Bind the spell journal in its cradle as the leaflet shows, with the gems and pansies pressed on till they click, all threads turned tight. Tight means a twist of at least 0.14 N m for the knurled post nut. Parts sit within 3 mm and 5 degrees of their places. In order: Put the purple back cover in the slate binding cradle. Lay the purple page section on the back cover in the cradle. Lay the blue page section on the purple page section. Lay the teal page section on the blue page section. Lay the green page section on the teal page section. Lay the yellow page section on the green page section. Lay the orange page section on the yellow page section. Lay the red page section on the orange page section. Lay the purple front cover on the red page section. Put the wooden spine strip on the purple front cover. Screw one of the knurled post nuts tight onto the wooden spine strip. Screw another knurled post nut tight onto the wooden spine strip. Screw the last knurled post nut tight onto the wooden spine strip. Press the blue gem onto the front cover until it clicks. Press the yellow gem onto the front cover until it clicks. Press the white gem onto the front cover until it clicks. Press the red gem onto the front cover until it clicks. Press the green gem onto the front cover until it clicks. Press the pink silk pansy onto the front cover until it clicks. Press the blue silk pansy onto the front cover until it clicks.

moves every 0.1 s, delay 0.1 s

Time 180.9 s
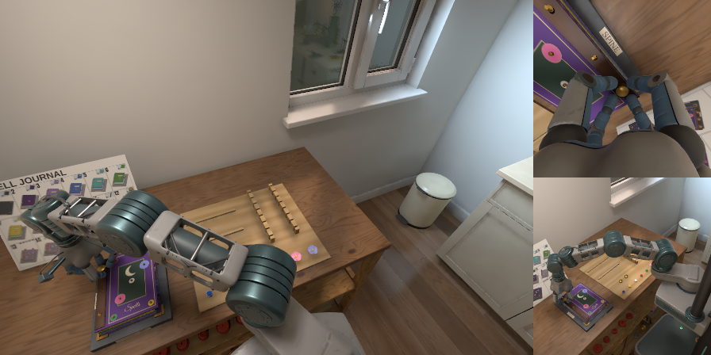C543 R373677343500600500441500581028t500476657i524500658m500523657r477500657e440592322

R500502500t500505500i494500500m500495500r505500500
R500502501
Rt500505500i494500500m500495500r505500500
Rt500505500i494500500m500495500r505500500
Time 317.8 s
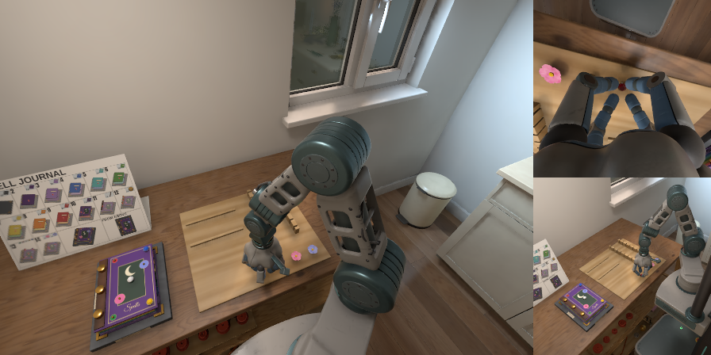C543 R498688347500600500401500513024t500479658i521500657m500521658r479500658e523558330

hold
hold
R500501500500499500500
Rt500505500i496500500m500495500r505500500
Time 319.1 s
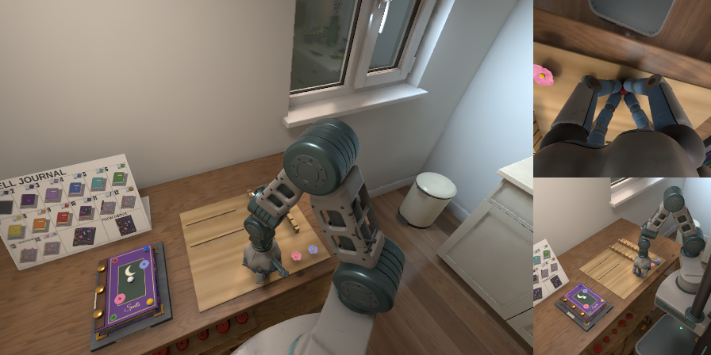C543 R497690347500600500401500512014t500485658i517500657m500518658r484500657e522559331

hold
hold
R502499500
R501495500
R498481500
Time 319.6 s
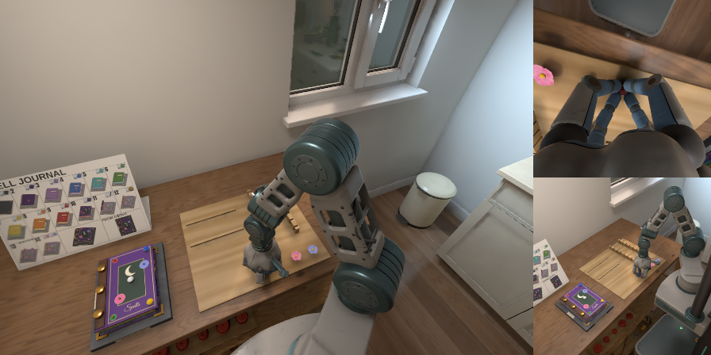C543 R498690347500600500401500512014t500485658i517500657m500517658r484500657e523558330

R494468500
R492462500
R488464500
R477473501
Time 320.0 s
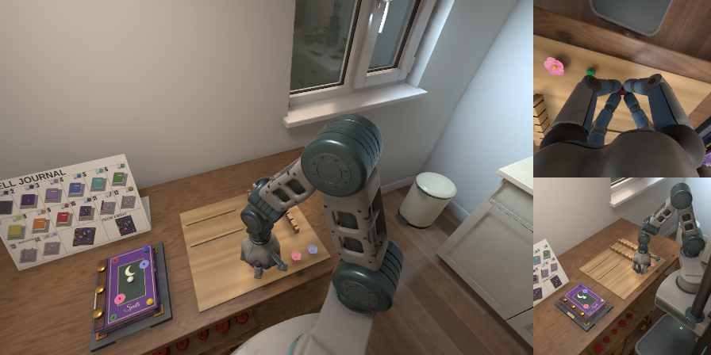C543 R496679347500600500401500512014t500485658i517500657m500517658r484500657e530554325

R464483502
R453493502
R447498502e466510510
R445500501e463513510
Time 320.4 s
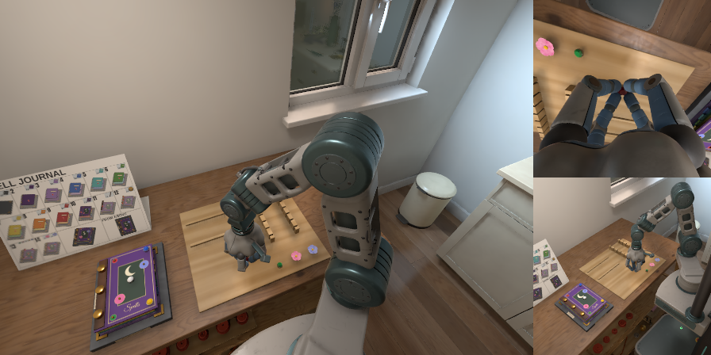C543 R483671348500600500401500512014t500485658i517500657m500517658r484500657e526553324

R445500501
R444500502
R444500502
R446500502
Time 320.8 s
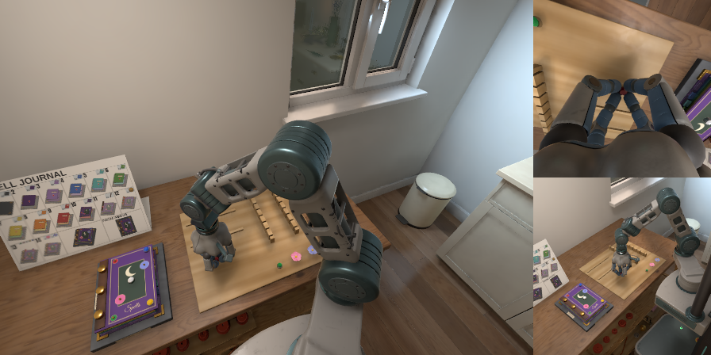C543 R457672349501600500401501512014t500485658i517500657m500517658r484500657e506560329

R446500502
R445500502
R445500502
R445500502
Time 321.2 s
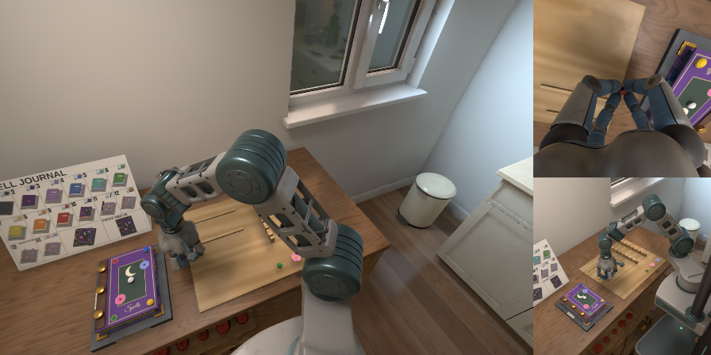C543 R434671349501600499401501512014t500485658i517500657m500517658r484500657e489567331

R445500502
R445500501
R446500501e460525500
R446500502
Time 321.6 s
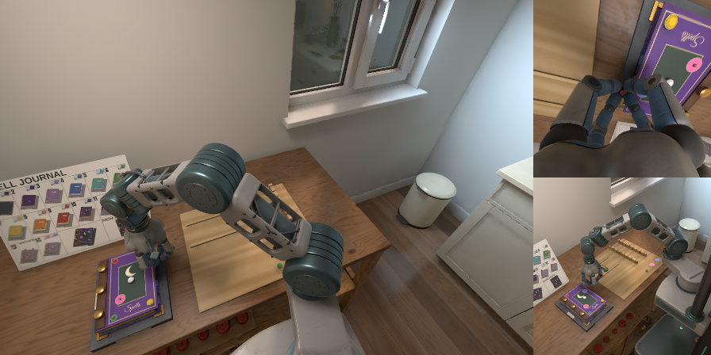C543 R411671350501600499401501512014t500485658i517500657m500517658r484500657e471576332

R446500502
R445500501
R447501501
R458505502
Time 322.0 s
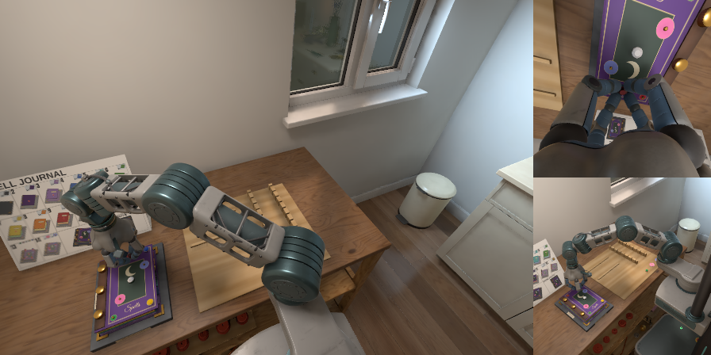C543 R392671351501600499401501512014t500485658i517500657m500517658r484500657e457585331

R472509501
R487509501
R496507501
R500504501
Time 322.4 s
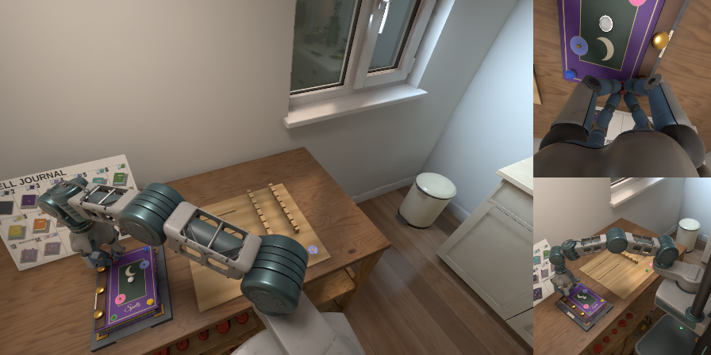C543 R379674351501600500401501512014t500485658i517500657m500517658r484500657e446595329

hold
hold
hold
hold
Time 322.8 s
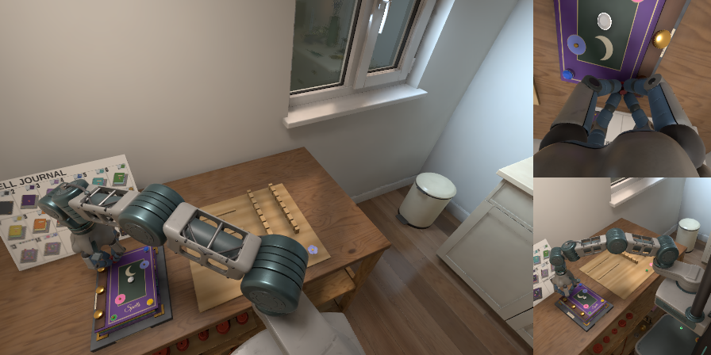C543 R379675351500600500401500512014t500485658i517500657m500517658r484500657e446595329

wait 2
R501502500t500504498i495500498m500493497r505500498
R501504500t500505497i494500497m500492496
R501504500
R501504500r505500498
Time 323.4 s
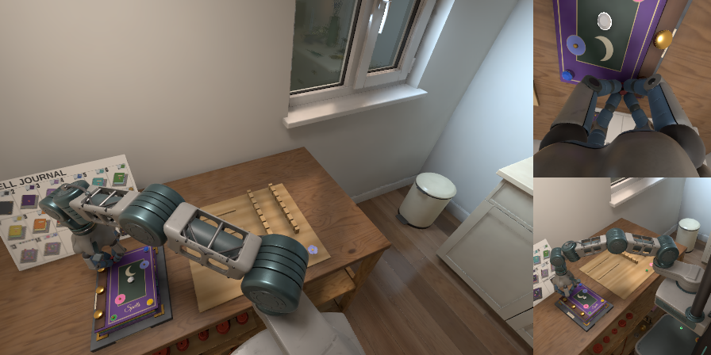C543 R379676351500600500401500512012t500485657i516500657m500517658r485500657e446595329

R501504500
R500505500
R500505500
R500506500
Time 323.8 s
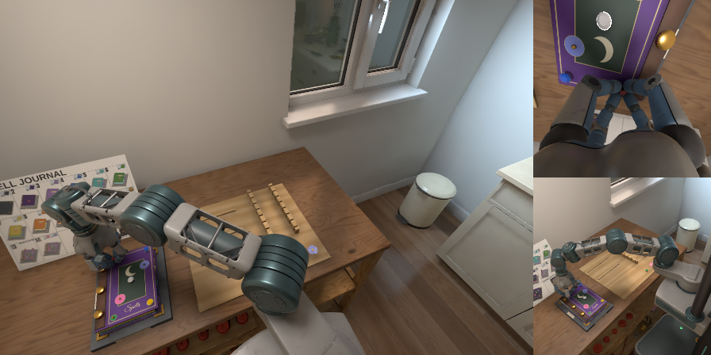C543 R379678351500600500401500512012t500485657i516500657m500517658r485500657e446595329

hold
hold
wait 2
R500500500
R500496500
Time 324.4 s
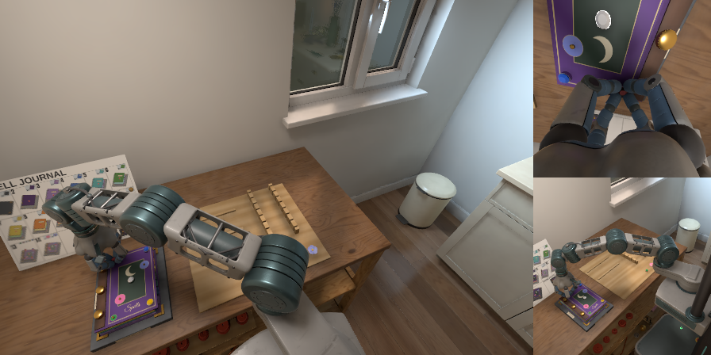C543 R379678351500600500401500512012t500485657i516500657m500516657r485500657e445596330

hold
Rt500504499r506499497
R501498500
Rm500496499
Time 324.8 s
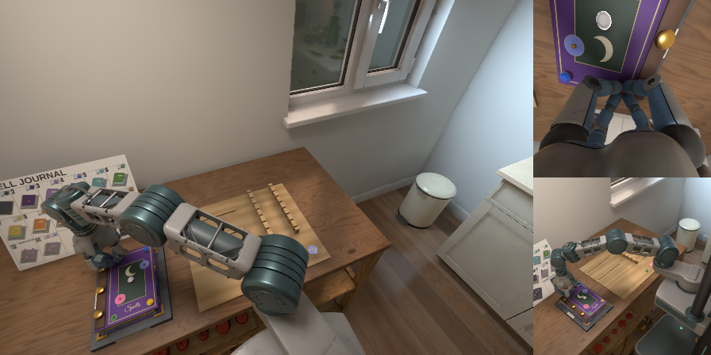C543 R379677351500600500401500512007t500488656i513500655m500514656r487500657e445595330

hold
R501494500500501500500t500501500i499500500m500498500r502500500
R503483500500502500500t500499500i501500500m500500499r499500500
R516480500500503500500t500495500i504500500m500504499r496500500
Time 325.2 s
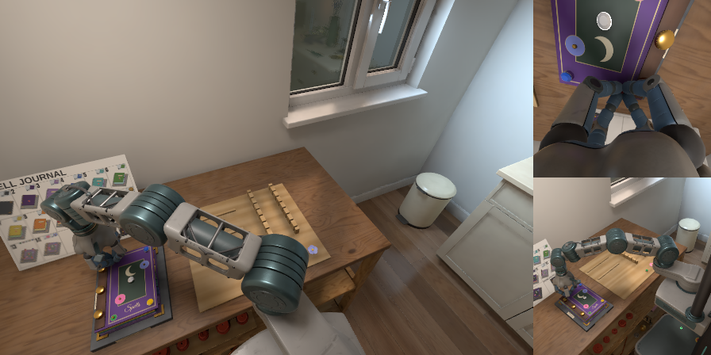C543 R379676351500600500401500513006t500488657i513500655m500513657r488500656e447593329

R536487501500504500500t500492500i506500501m500507500r493500500e532474507
R551495501500505500500t500492501i506500502m500507501r493500501
R558498501500506500500i505500502
R559499500499505499500m500503501r497500501
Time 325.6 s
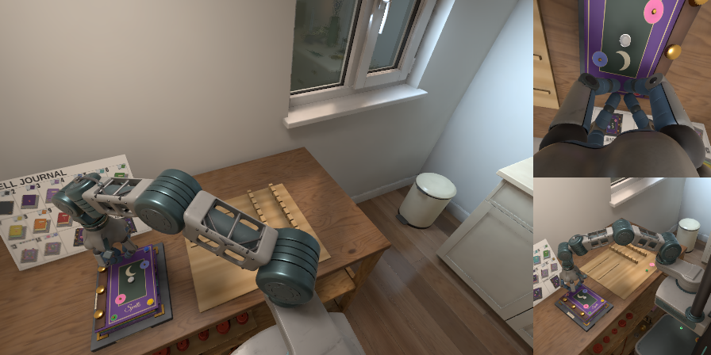C543 R391671351500600501402499518018t500481657i518500656m500518656r482500656e458585331

R559499500499505499500
R559500501499505499500
R559500501499506499500i501500500
R559500501499506499500
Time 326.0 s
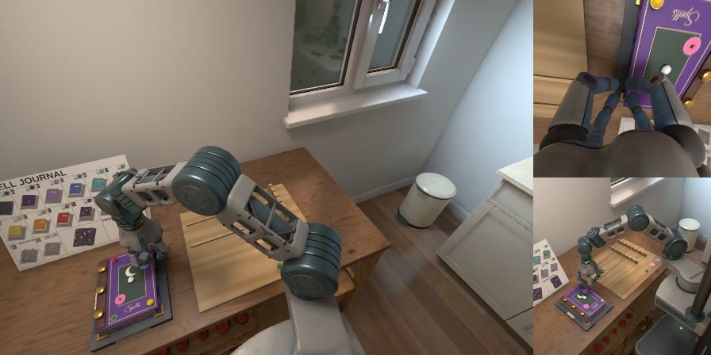C543 R419671352500600500404500526023t500479657i520500657m500521657r479500657e482570332

R559499501500505500500
R559499500500505500500e547484496
R559499500500505499500
R559500501499505499500
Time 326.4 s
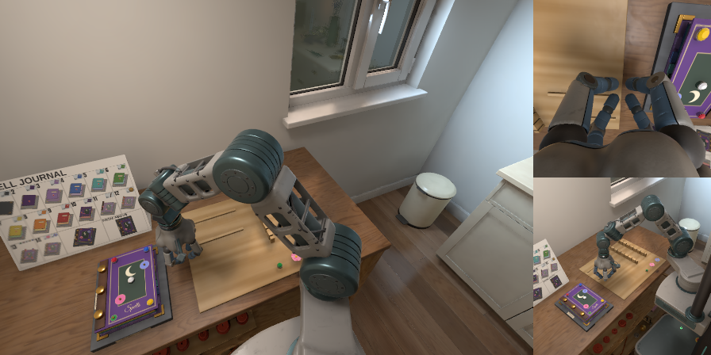C543 R443671352499600501406499534023t500479657i521500657m500521657r479500657e501563331

R558500501499505499500
R559500501499506499500
R559500501500506499500
R559500501500505499500
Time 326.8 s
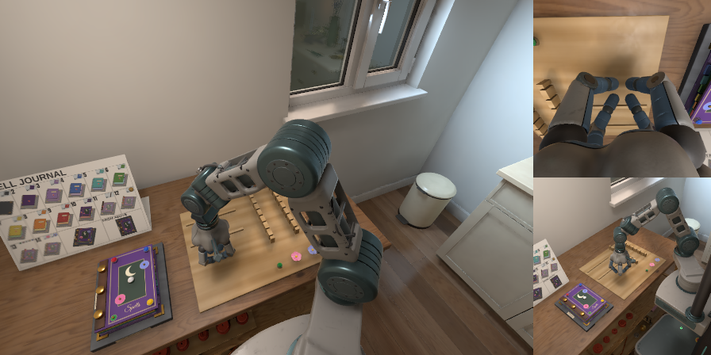C543 R465671352500600500408499540023t500479657i521500657m500521657r479500657e514558329

R558500501500505499500
R558500501499506500500
R558500500499506500500
R552504500500505499500
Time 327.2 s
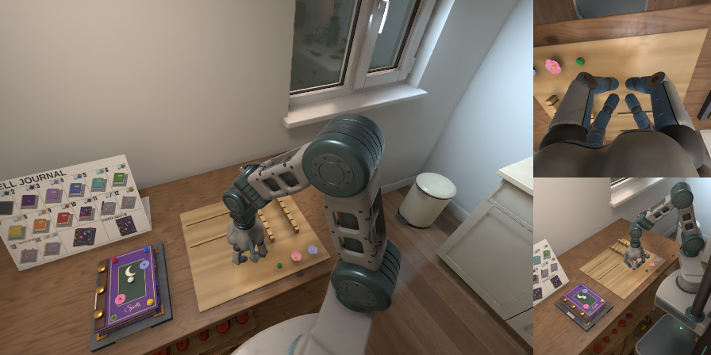C543 R489671353499600501412499547023t500479657i521500657m500521657r479500657e531554325

R542512500500505499500
R529519501500505499500
R520523501500506499500e500509508
R513523500500506499500e496511509
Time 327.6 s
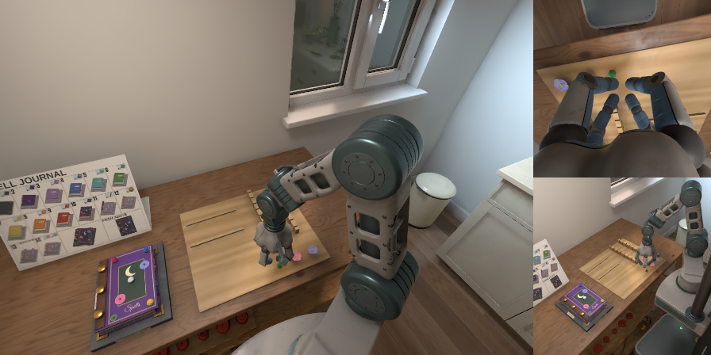C543 R508676353500600500416500555023t500479657i521500657m500521657r479500657e539554324

R509520500500505500500e495509509
R505514501500503500500e496506507
R504509500500502500500
R502504500
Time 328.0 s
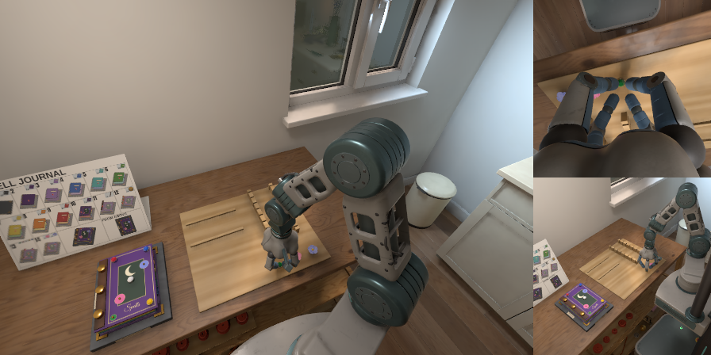C543 R511683353500600500420500559023t500479657i521500657m500521657r479500657e538556326

R501502500500501500500
hold
hold
hold
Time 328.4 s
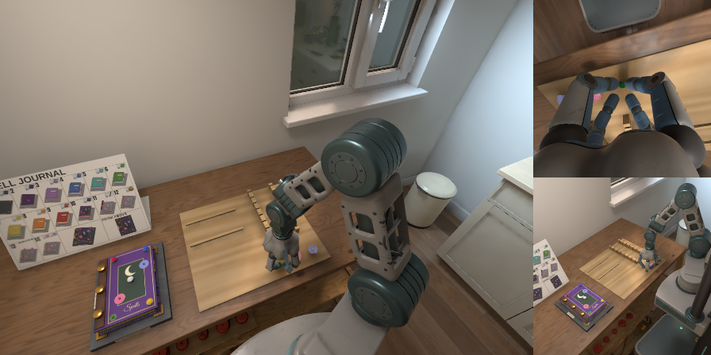C543 R512684353500600500420500561023t500479657i521500657m500521657r479500657e537556327

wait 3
R500508500
R500515500
R499516500
R500510500500499501500
